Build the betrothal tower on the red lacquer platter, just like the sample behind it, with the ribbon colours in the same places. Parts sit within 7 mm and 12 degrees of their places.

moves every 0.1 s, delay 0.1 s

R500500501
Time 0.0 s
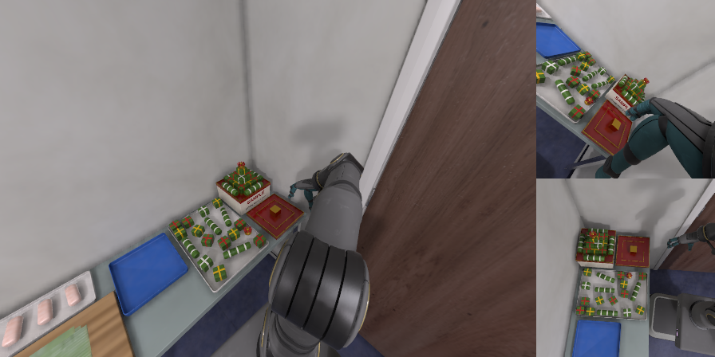C537 R527608360500600500436500577081t513490603i518589604m503590605e512551272

R497498498498500499500t500506501i500494501m500494500
R494494494494501497500t500511501i500489501m500488500
R489489488489502496500t500511501i500488501m500488500
R485485483485503494500t500512500i500489500m500488500
R482482479482504493500t500511500i500489500m500488500
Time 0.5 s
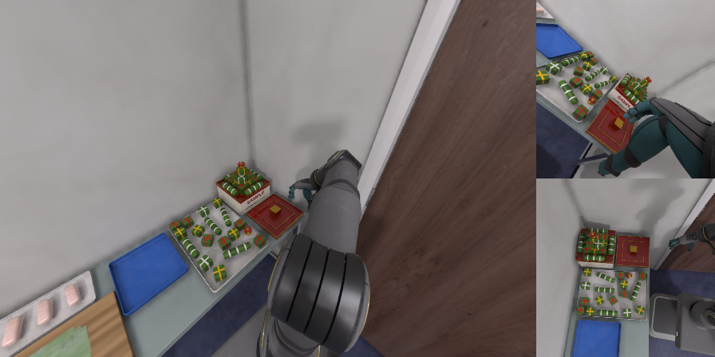C537 R526606358502600495437505577068t513499605i518579606m503580605e512551271

R481481478481504492500t500505500i500498500m500498500
R481480477480505491500t501519498i500489499m500493499
R481481477480505492500t500504500i500497500m500496500
R482483480482505493500t500511499i500493499m500494499
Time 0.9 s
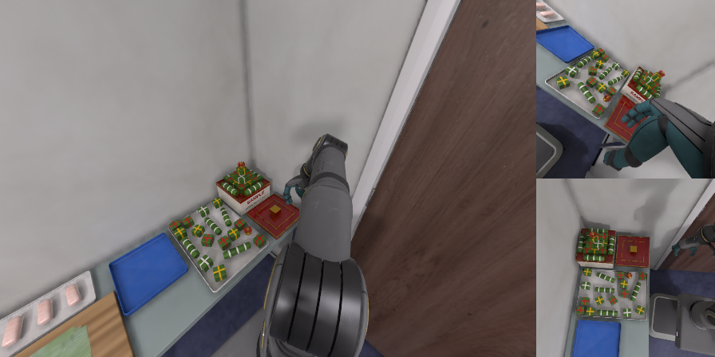C537 R520600350510596474442526577048t513510605i518570606m503572605e511551269

R485486483485504494500t500495500i500501500m500499500
R490491489489503496500
R495495494
hold
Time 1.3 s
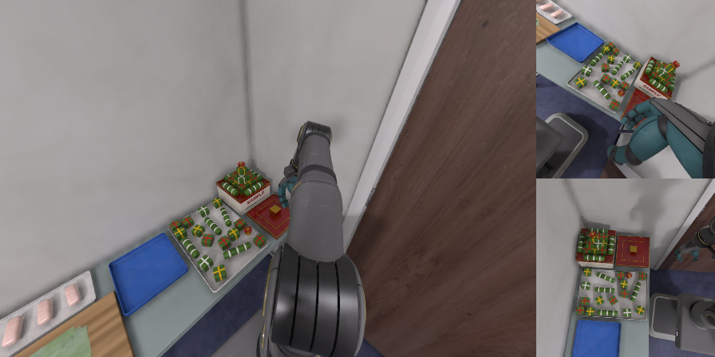C537 R515595343515589456449545573041t513513604i518566605m503567605e510551270

hold
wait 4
R499500502
hold
hold
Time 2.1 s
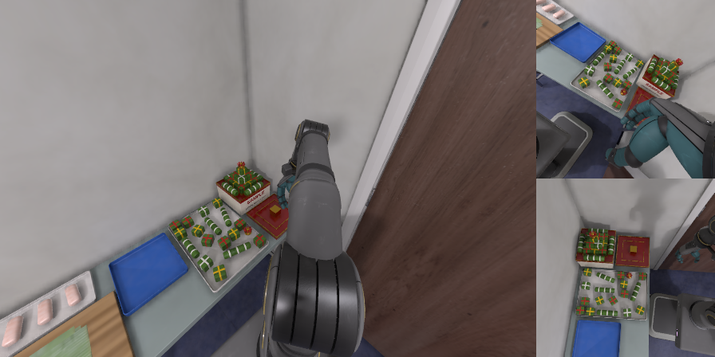C537 R515594342515588455449546573043t513511604i518567605m503567605e510551270

hold
hold
B503496502
B511486508
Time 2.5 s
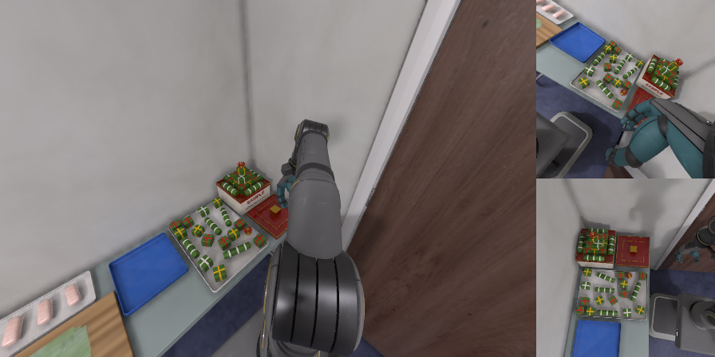C537 R515594342515588455449546573043t513511604i518567605m503567605e510551271

B521473516
R501501506 B528463522
B532458525
B531460524
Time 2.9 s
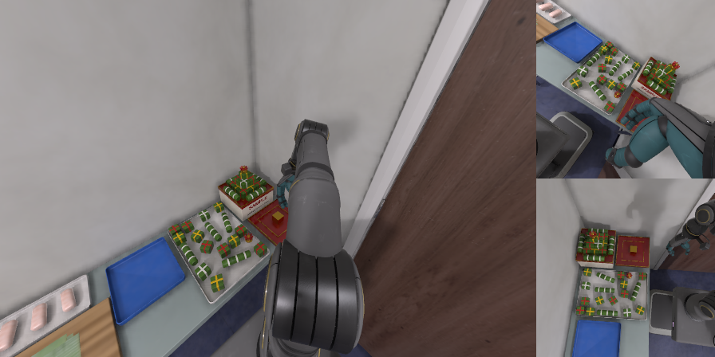C537 R516593347516588455448546572043t513511604i518567605m503567605e511550272

B526467520
B517478513
hold
hold
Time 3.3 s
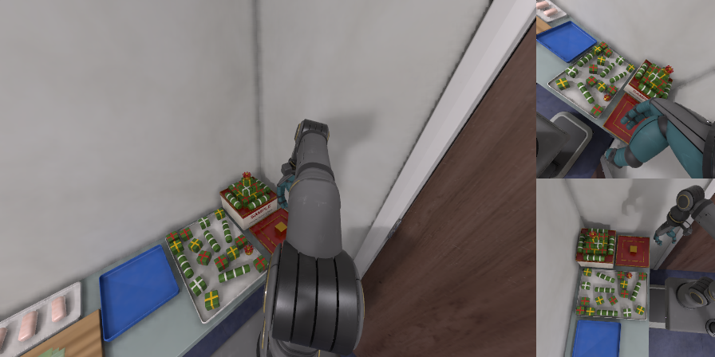C536 R516593343515588455449546572043t513511604i518567605m503567605e511550269

hold
hold
hold
R500501501
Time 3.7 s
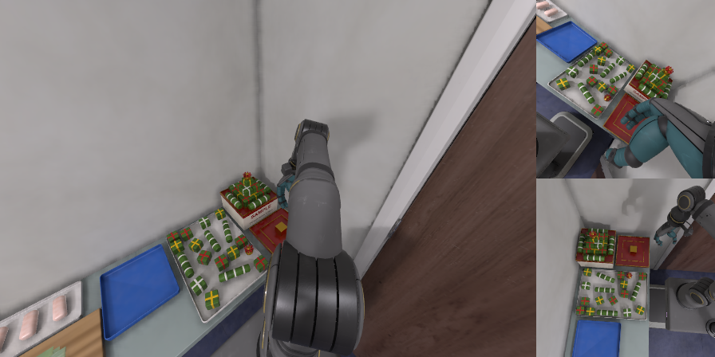C537 R517595341515588455449546573043t513511604i518567605m503567605e513552269

R500504501e500504500
R500510501e500510500
R500517501e500518500
R499524501e500524500
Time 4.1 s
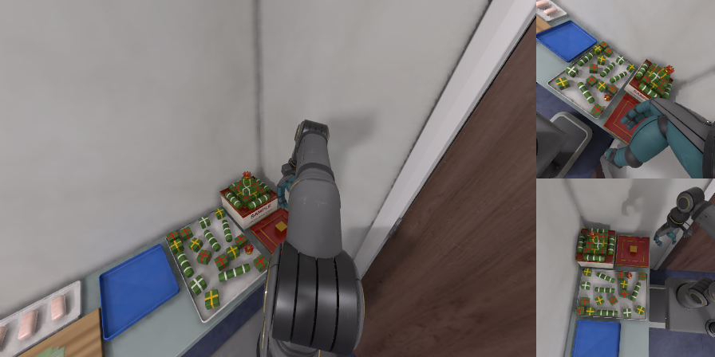C537 R515596342515588455449546572043t513511604i518567605m503567605e510552270

R499531501e500527499
R499532501e500528499
R500532500e500528499
R500530500e500528499
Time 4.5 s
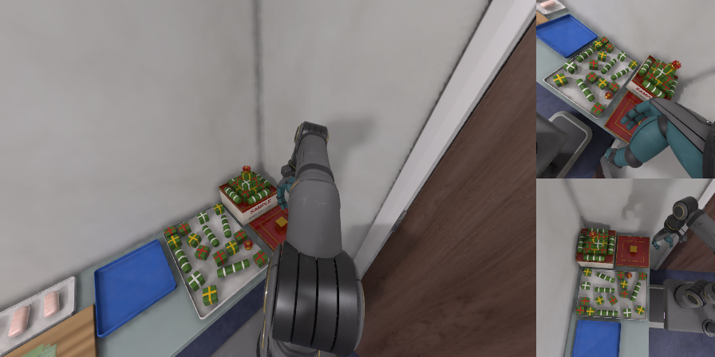C537 R518597343515588455449546573043t513511604i518567605m503567605e513551270

R500529500e500528500
R500528501e500528500
R500527501e500528500
R500527501e500528500
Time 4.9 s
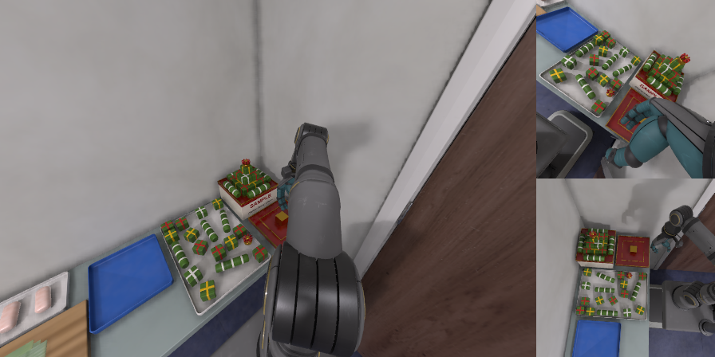C536 R516597343515588455449546573043t513511604i518567605m503567605e510551271

R500527501e500528500
R499527501e500528500
R499527501e500528500
R499527501e500528500
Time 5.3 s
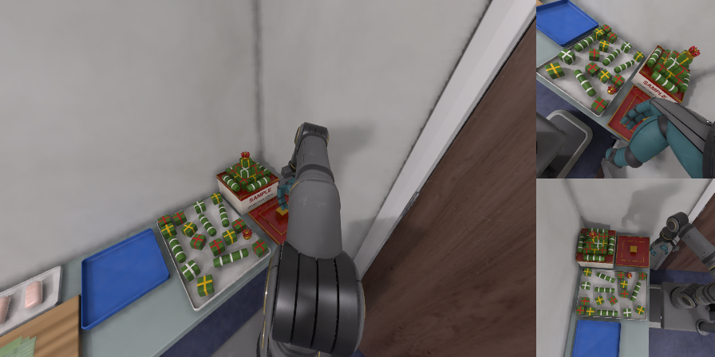C536 R514597343515588455449546572043t513511604i518567605m503567605e509551270

R500527501e500528500
R500525501e500528500
R500521501e500528501
R500515500e500520501
